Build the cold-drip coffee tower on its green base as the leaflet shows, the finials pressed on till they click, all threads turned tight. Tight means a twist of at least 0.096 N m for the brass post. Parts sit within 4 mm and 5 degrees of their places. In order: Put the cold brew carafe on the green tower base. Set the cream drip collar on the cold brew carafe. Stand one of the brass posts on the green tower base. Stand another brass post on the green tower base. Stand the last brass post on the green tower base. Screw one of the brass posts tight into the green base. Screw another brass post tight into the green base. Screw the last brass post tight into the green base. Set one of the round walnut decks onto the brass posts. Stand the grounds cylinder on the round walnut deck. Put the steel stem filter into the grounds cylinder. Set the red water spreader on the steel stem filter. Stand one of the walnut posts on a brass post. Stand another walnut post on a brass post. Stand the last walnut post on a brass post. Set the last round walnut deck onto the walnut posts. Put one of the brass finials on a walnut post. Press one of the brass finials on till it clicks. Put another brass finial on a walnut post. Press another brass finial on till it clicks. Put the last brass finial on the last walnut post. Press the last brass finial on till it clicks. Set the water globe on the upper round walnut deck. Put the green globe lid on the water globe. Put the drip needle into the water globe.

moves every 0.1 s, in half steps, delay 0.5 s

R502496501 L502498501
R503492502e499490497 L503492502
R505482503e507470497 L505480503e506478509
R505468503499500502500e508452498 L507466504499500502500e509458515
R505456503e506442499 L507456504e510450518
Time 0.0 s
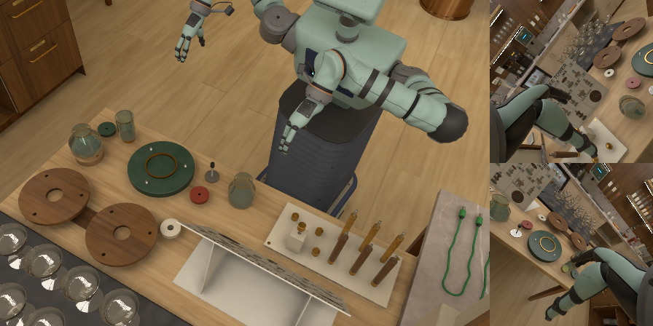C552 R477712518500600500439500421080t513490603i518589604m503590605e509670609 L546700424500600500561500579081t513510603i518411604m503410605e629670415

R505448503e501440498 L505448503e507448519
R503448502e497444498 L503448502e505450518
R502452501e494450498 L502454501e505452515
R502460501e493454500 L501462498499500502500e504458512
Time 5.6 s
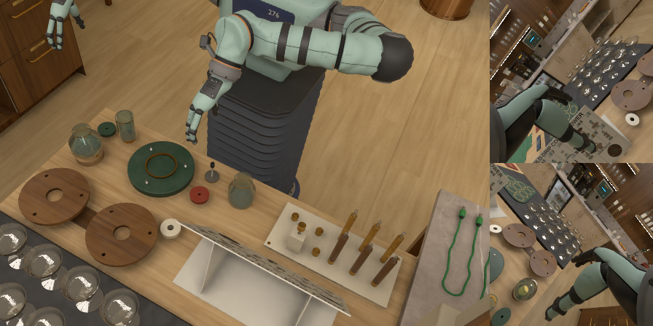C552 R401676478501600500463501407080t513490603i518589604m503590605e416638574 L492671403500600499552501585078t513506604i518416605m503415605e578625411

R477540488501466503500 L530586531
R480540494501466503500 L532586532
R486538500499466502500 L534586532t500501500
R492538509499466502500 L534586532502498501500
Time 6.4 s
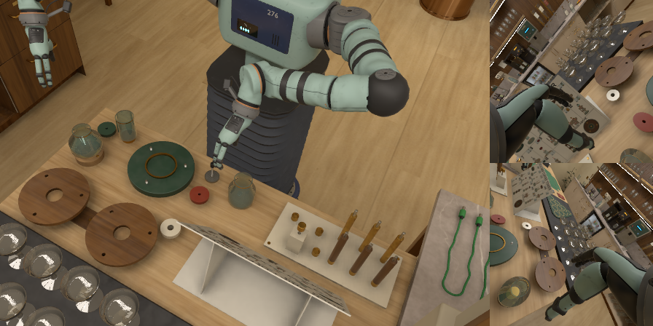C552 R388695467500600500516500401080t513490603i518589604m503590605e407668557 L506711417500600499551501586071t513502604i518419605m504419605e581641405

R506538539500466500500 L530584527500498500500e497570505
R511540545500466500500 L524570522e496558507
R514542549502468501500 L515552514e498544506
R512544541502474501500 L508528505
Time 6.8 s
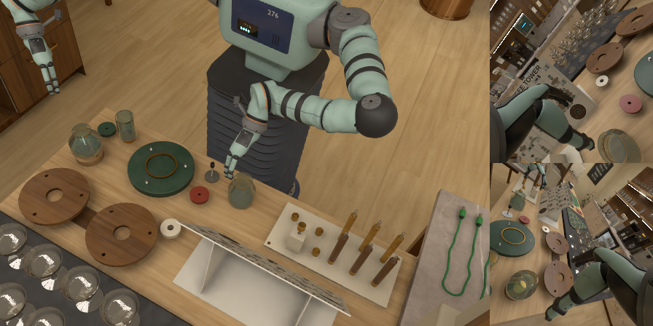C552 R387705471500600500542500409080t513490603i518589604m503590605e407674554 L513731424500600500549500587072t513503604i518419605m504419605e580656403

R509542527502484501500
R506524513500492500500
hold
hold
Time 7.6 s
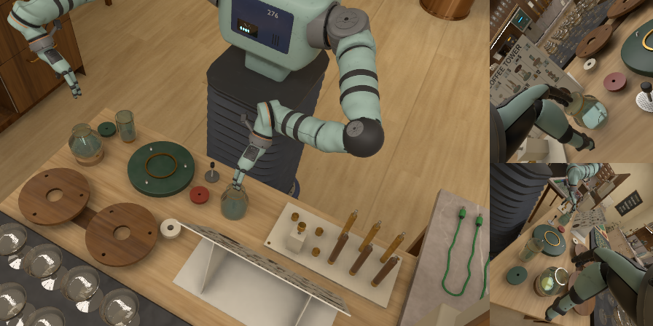C552 R389722485500600499572499431080t513490603i518589604m503590605e410682560 L519751429500600500549500587072t513503604i518419605m504419605e580674404

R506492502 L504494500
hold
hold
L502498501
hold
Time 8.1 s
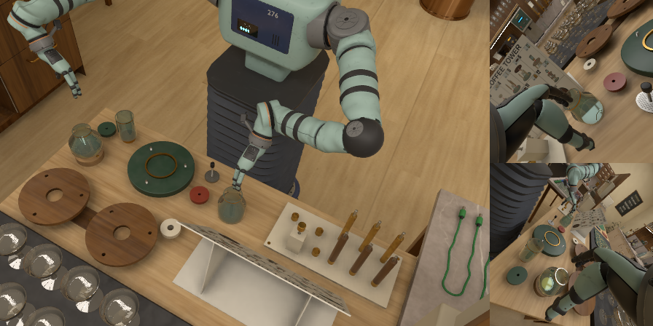C552 R389722485500600500572500430080t513490603i518589604m503590605e410682560 L519751429500600500549500587072t513503604i518419605m504419605e580674404

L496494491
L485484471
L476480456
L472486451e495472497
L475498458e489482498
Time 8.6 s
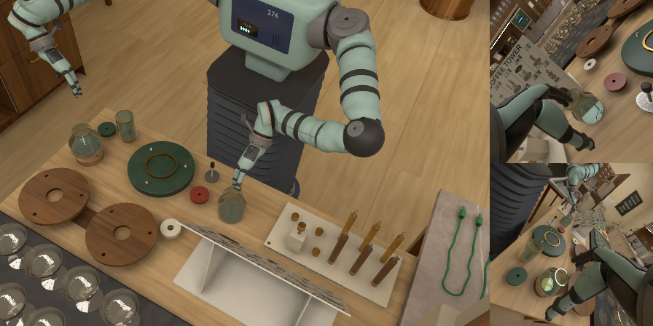C552 R389722485500600500572500430080t513490603i518589604m503590605e410682560 L519751429500600500549500587072t513503604i518419605m504419605e580674404

L483514470
L492520483
hold
L503500499
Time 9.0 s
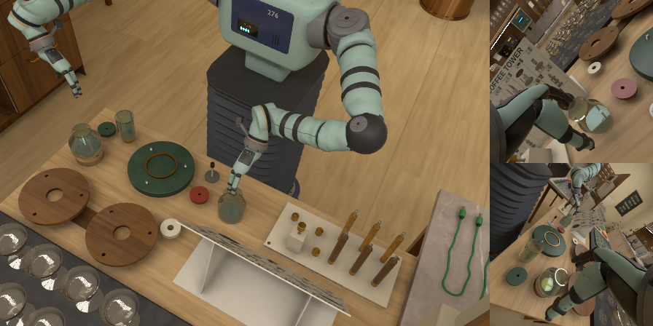C552 R389722485500600500572500430080t513490603i518589604m503590605e410682560 L515748422500600500549500587072t513503604i518419605m504419605e580670404

hold
hold
L503512502
L504526500
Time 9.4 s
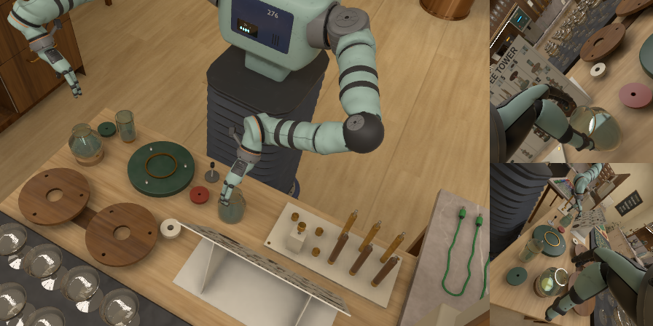C552 R389722485500600500572500430080t513490603i518589604m503590605e410682560 L511751416500600500549500587072t513503604i518419605m504419605e578670404

L504530500
L503524502500500500500
L503512502
L502502501
hold
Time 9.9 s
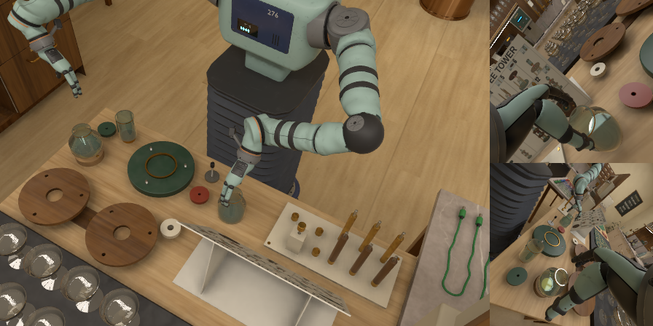C552 R389722485500600500572500430080t513490603i518589604m503590605e410682560 L511752416500600500549500587072t513503604i518419605m504419605e578671404

hold
Lt500497500i500502500m500503500
Lt500495500i500505500m500505500
Lm500505500
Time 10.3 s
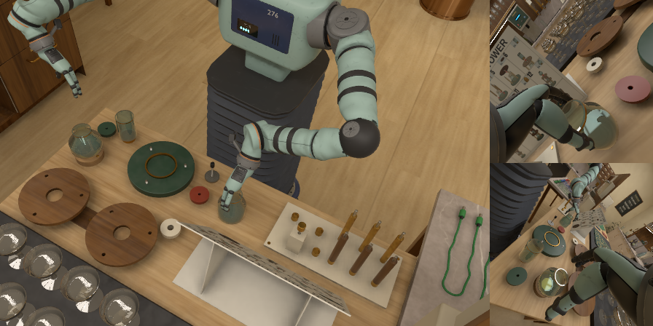C552 R389722485500600500572500430080t513490603i518589604m503590605e410682560 L511758416500600500549500587072t513503604i518419605m504419605e578675405

Lt500495500i500504500m500505500
Lt500495500i500504500m500505500
Lt500495500i500505500m500505500
Lt500496500m500505500
Lt500496500i500505500m500505500
Lt500501500i500505500m500505500
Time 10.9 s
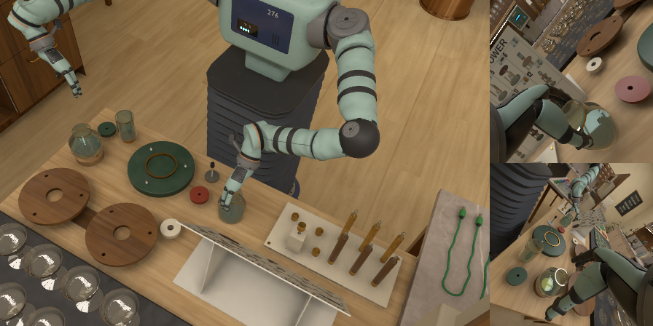C552 R389722485500600500572500430080t513490603i518589604m503590605e410682560 L511758416500600500549500587064t513499605i518423605m504423605e578675405

Lm499500500
Lt500496500i500502500m500501500
Lt500486499i500505499m500503499
Lt501478498i500510499m500506499
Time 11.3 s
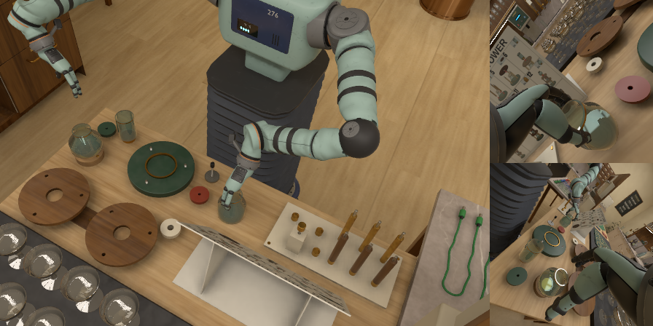C552 R389722485500600500572500430080t513490603i518589604m503590605e410682560 L511758416500600500549500587054t513494605i518428605m504428605e578675405

Lt501477498i500512499m500507499
Lt501477497i500514499m500509499
Lt501478497
Li499515498
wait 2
L495470504500502500500
L485442512500504500500e488460492
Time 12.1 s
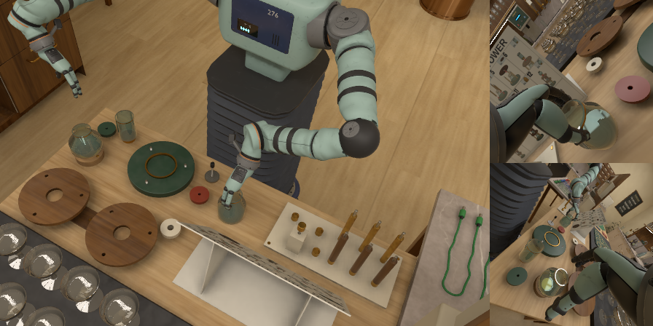C552 R389722485500600500572500430080t513490603i518589604m503590605e410682560 L511758416500600500549500587049t513492605i518431605m503430605e578675405

L467428526500510500500e470454495
L447426538500516500500e452458500
L437426543500518500500e443460504
L433432545500518500500e442462506
L429446547500520500500e436470511
L426462550500520500500e429484519
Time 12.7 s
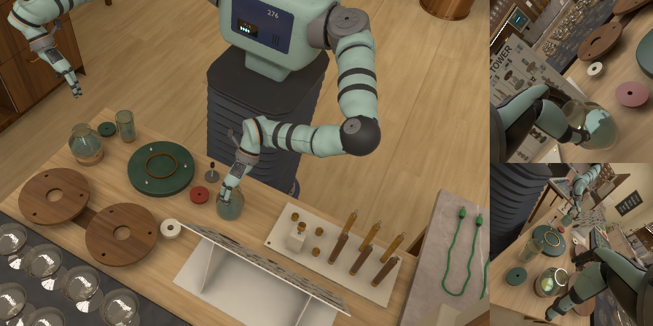C552 R389722485500600500572500430080t513490603i518589604m503590605e410682560 L509752417500600500550500587049t513492605i518431605m503431606e577671404

L421484554502522501500e424502525
L418506557502524501500
L417520556501524503500
L418528554501522503500
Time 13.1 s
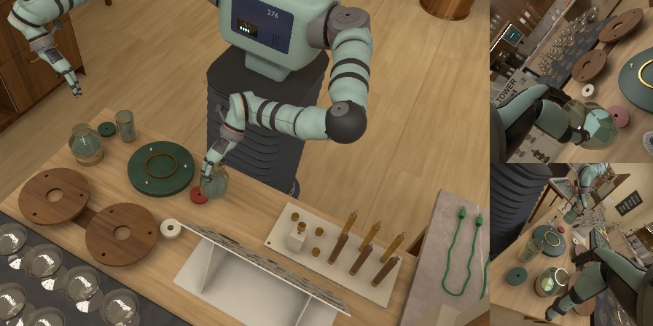C552 R389722485500600500572500430080t513490603i518589604m503590605e410682560 L496737427500600500561500579048t513492605i518431605m503431606e565662405

L423534553499522502500
L430536550501520503500
L449538536501514503500e459534538
L470538521501510503500e476528527
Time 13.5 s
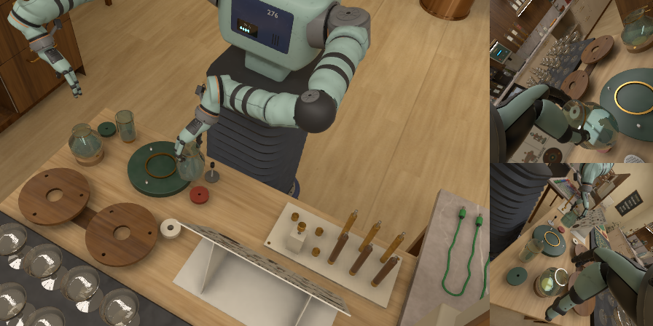C552 R389722485500600500572500430080t513490603i518589604m503590605e410682560 L478734438501600500573499568048t513492605i518431605m503431606e548662410

L489522510
hold
hold
L504498500499500502500
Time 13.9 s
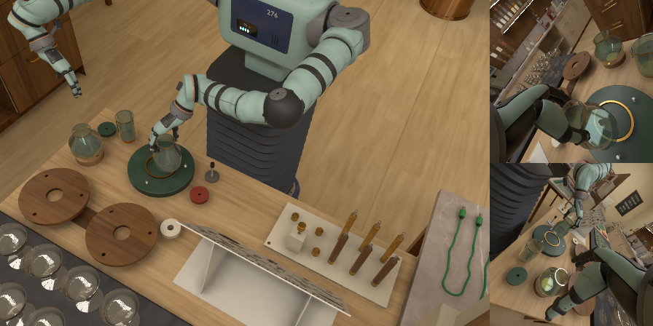C552 R389722485500600500572500430080t513490603i518589604m503590605e410682560 L460742450501600500583499555048t513492605i518431605m503431606e534670420

hold
hold
L504502500
L504508500
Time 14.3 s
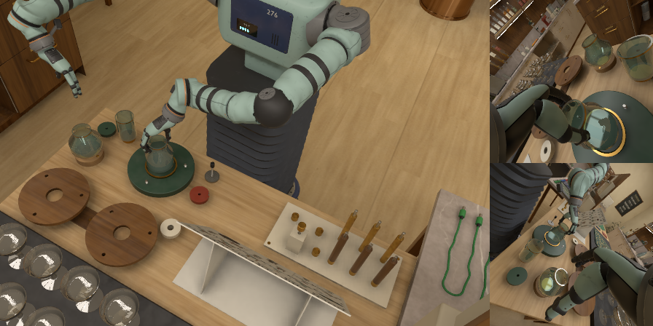C552 R389722485500600500572500430080t513490603i518589604m503590605e410682560 L455747453500600500586499551048t513492605i518431605m503431606e531674424

L503510502
L503508502
L503506499
L503504499
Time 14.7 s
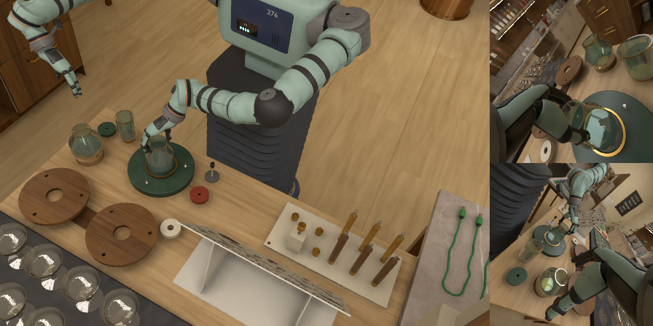C552 R389722485500600500572500430080t513490603i518589604m503590605e410682560 L455747453500600500586500551048t513492605i518431605m503431606e531674424

L504504500
L504506500
hold
L502498501
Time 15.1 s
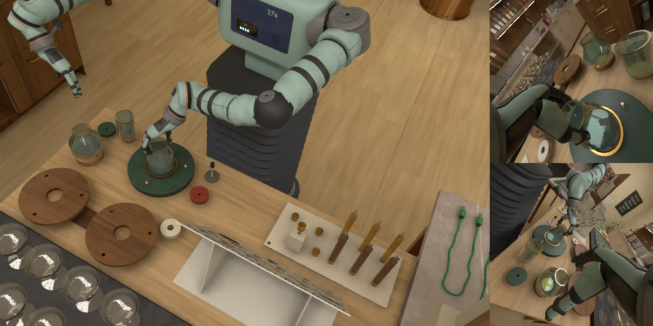C552 R389722485500600500572500430080t513490603i518589604m503590605e410682560 L455750454500600500586500551048t513492605i518431605m503431606e531676424

hold
hold
Lt502483498i499511499m501507499
Lt501494500i500504500m500502500
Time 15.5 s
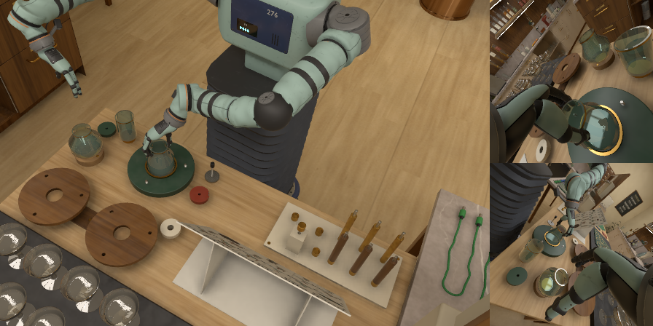C552 R389722485500600500572500430080t513490603i518589604m503590605e410682560 L456752453500600500586500551048t513492605i518431605m503431606e531678424

Lt500501500i500499500m500499500
Lt500501500i500499500
Lt500501500i500498500m500498500
Lt500502500i500498500m500497500
Lt500505500i500493500m500493500
Lt500511500i500489500m500489500
Lt500508500
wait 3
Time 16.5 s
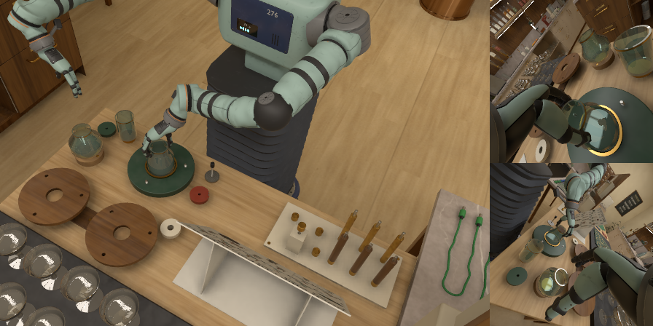C552 R389722485500600500572500430080t513490603i518589604m503590605e410682560 L455752453500600500586500551054t513495605i518429606m503428606e531678425

L503470499
L505444496500498500500
L508442484500490500500
L509450470500484500500e507464485
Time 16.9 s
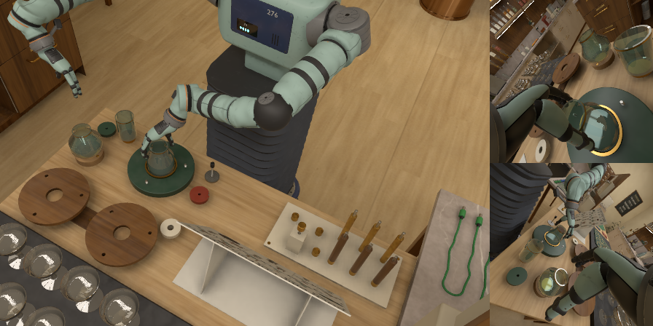C552 R389722485500600500572500430080t513490603i518589604m503590605e410682560 L455752453500600500586500551073t513504605i518418606m503418606e531678425

L512468455500476500500e508472488
L515486443500468500500
L517494440500466500500
L517500440500466500500
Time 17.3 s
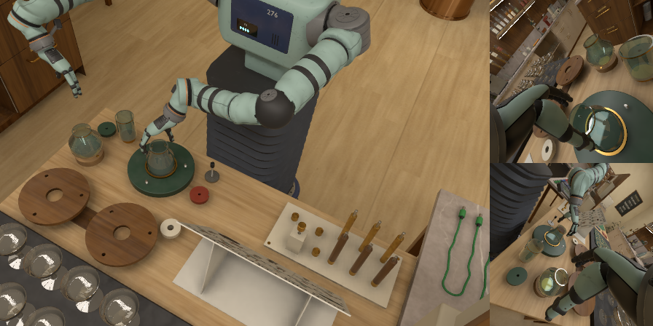C552 R389722485500600500572500430080t513490603i518589604m503590605e410682560 L456745452500600500585500553074t513504605i518418606m503418606e532674423

L517512440498466499500
L517524440498466499500
L517532440500466500500
L517536440500466500500
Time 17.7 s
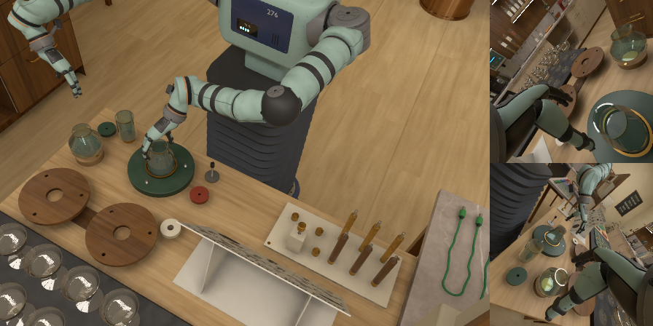C552 R389722485500600500572500430080t513490603i518589604m503590605e410682560 L458740442500600500572500569074t513504605i518418606m503418606e534669420

L517538440498468499500
L517540440497468501500
L517540440499466502500
L517540440499466502500
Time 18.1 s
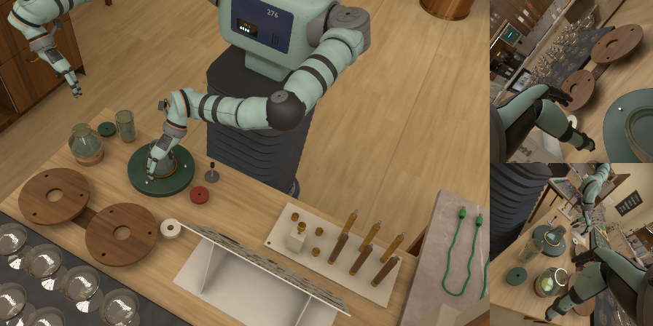C552 R389722485500600500572500430080t513490603i518589604m503590605e410682560 L461744428500600500552500586074t513504605i518418606m503418606e536671418

L517542440497466501500
L517542444498468499500e481530526
L512542458500476500500
L507540474499486502500
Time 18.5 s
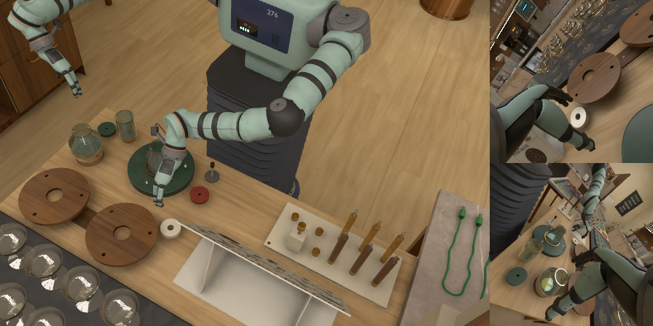C552 R389722485500600500572500430080t513490603i518589604m503590605e410682560 L464753414500600500528500596074t513504605i518418606m503418606e537677419

L506522487
L506504499499498502500
hold
L502496501
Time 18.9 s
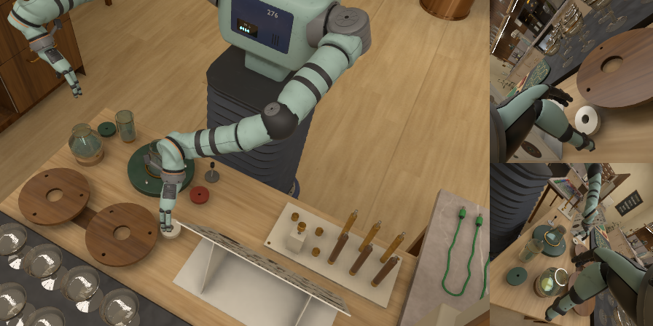C552 R389722485500600500572500430080t513490603i518589604m503590605e410682560 L467763401501600500503499600074t513504605i518418606m503418606e535684423

hold
L502500501
L501512503
L501524503
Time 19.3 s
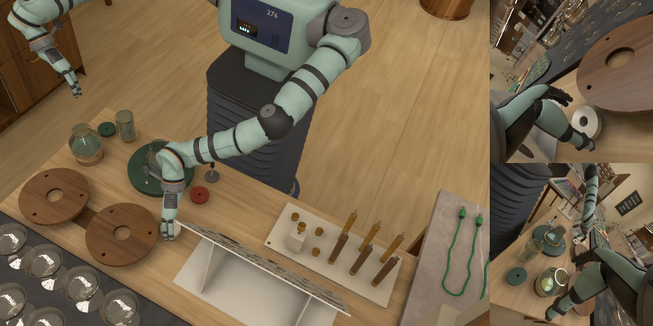C552 R389721485500600500572500430080t513490603i518589604m503590605e410682560 L468768398500600500498500600074t513504605i518418606m503418606e534688427

L503526502
L503522502
L503512502
hold
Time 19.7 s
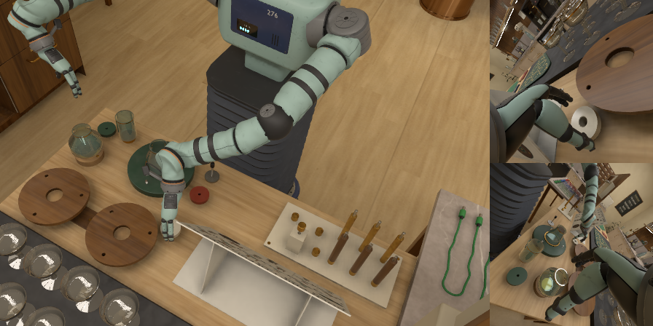C552 R389722485500600500572500430080t513490603i518589604m503590605e410682560 L468769398500600500498500600074t513504605i518418606m503418606e534688427

hold
hold
Lt500496500i500504500m501504500
hold
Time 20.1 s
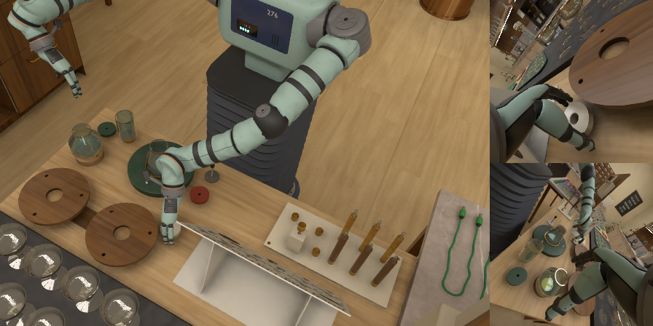C552 R389722485500600500572500430080t513490603i518589604m503590605e410682560 L468775398500600500498500600074t513504605i518418606m503418606e532693431

Lt500496500i500504500
Lt500497500i500504500m500504500
Lt500497500i500504500m500504500
Lt500497500i500504500m500504500
Lt500497500i500504500m500505500
Lt500497500i500504500m500505500
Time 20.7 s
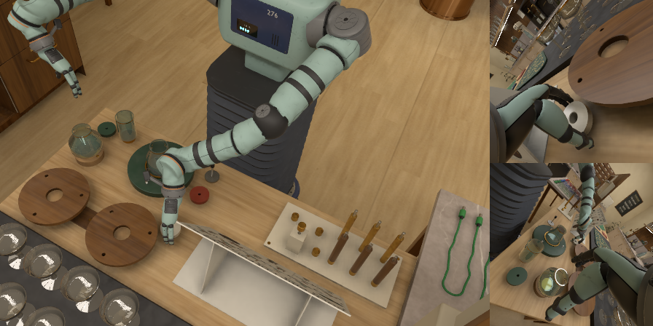C552 R389722485500600500572500430080t513490603i518589604m503590605e410682560 L468775398500600500498500600066t513500605i518422606m504421606e532693432

Lt500497500i500504500m500505500
Lt500497500i500504500m500505500
Lt500497500i500504500m500505500
Lt500501500i500499500m500506500
Lt500498500i500501500m500501499
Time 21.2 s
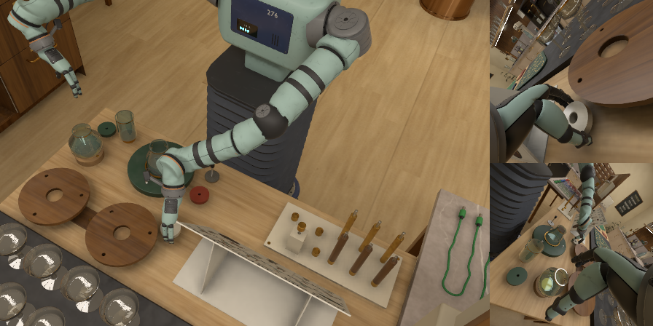C552 R389722485500600500572500430080t513490603i518589604m503590605e410682560 L468775398500600500498500600058t513497605i518426606m504426606e532693432

Lt500490500i500505500m500502499
Lt500483499i500510499m500503499
Lt501483499i500510499m500505499
Lt501483498i500511498m500507498
hold
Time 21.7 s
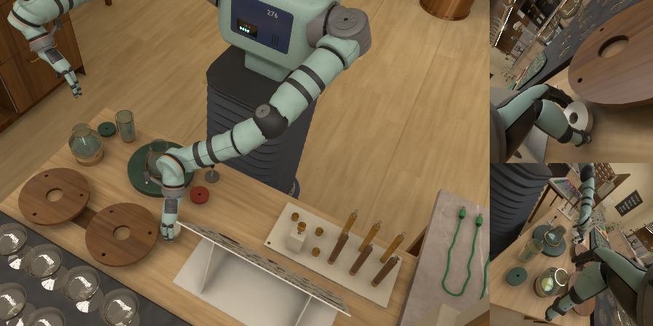C552 R389722485500600500572500430080t513490603i518589604m503590605e410682560 L468775398500600500498500600051t513495605i518430606m504432606e532693432

Lt501483498m500507499
hold
hold
L502464501498502499500
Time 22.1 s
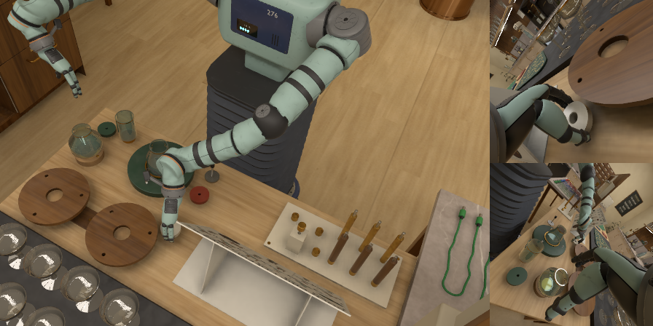C552 R389722485500600500572500430080t513490603i518589604m503590605e410682560 L468775399500600500498500600049t513493605i518431606m504432605e532693432

L502430504
L502414511500504500500e516442456
L498412525502510501500e513438461
L490422548500520500500
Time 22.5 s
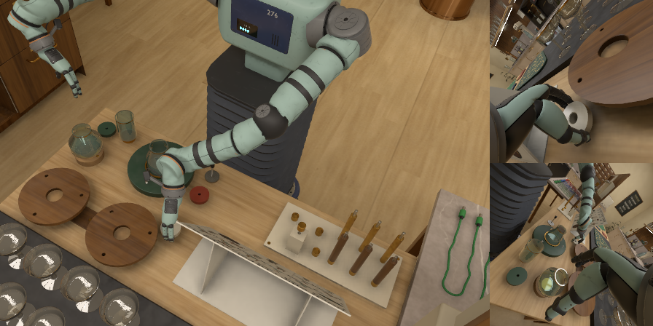C552 R389722485500600500572500430080t513490603i518589604m503590605e410682560 L468775398500600500498500600049t513493605i518432605m504432605e532693432

L486434570501528498500
L483440582501534498500
L481444590500536500500
L482446591500536500500
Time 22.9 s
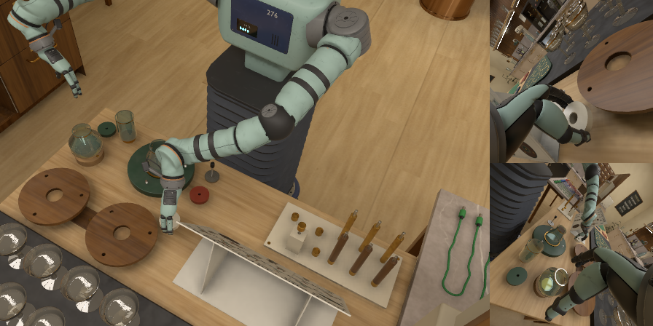C552 R389722485500600500572500430080t513490603i518589604m503590605e410682560 L467763400500600499501501600049t513493605i518432605m504432605e535685424

L482448591503536499500
L482460591503538499500
L483474589501538498500e476484515
L482486588500536500500
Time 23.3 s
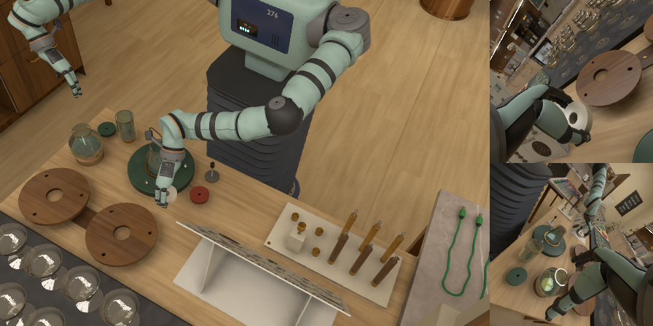C552 R389722485500600500572500430080t513490603i518589604m503590605e410682560 L464749414500600499521501598049t513493605i518432605m504432605e536675420

L482498584500534500500
L488512563500526500500
L494522539502516501500
L501516517502508501500
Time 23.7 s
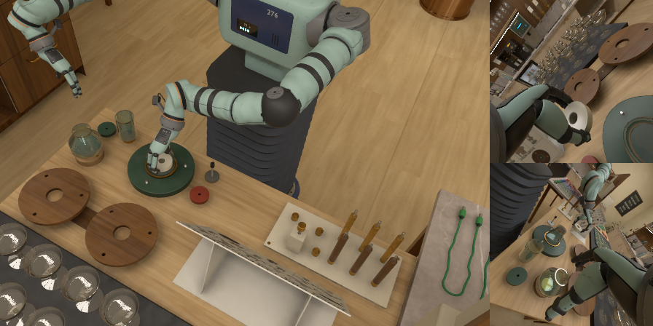C552 R389722485500600500572500430080t513490603i518589604m503590605e410682560 L460739434500600499547501588049t513493605i518432605m504432605e533670420

L504504505
hold
hold
L500500500501500498500
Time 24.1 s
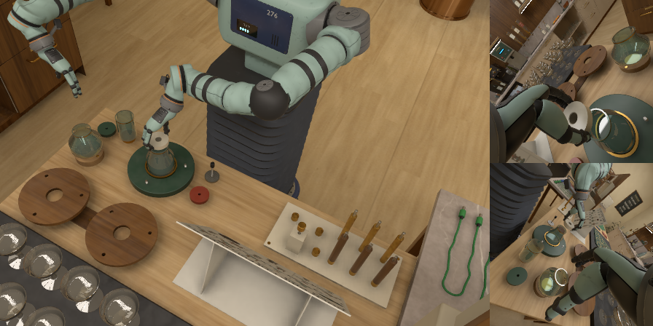C552 R389722485500600500572500430080t513490603i518589604m503590605e410682560 L456739451500600499567501574049t513493605i518432605m504432605e528670425

L497506501502500497500
L500508500
L503508499
L503506502500500500500
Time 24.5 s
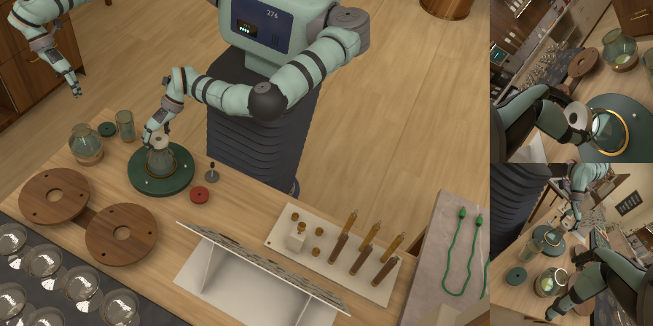C552 R389721485500600500572500430080t513490603i518589604m503590605e410682560 L455742453500600499570500571049t513493605i518432605m504432605e527672426

L503506502
L502510501
L503510499
L504504500
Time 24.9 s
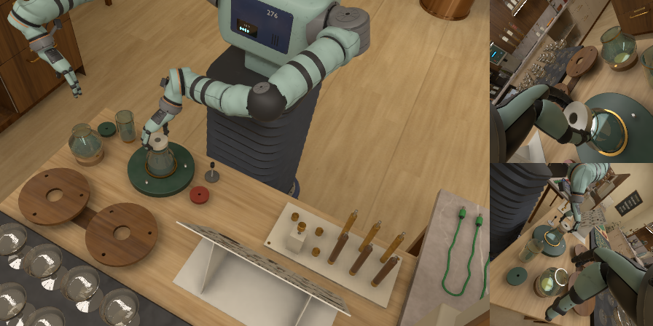C552 R389722485500600500572500430080t513490603i518589604m503590605e410682560 L455743453502600500570499571049t513493605i518432605m504432605e527673427

hold
Lt502483498i499510499
hold
hold
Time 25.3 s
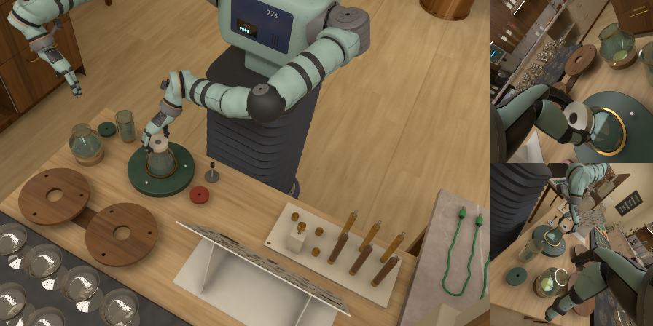C552 R389722485500600500572500430080t513490603i518589604m503590605e410682560 L455746453502600500570498571049t513493605i518432605m504432605e527675428

hold
L503498499t500491500i500505500m500503500
Lt499500500i501500500m501500500
Lt500501500i500499500m500499500
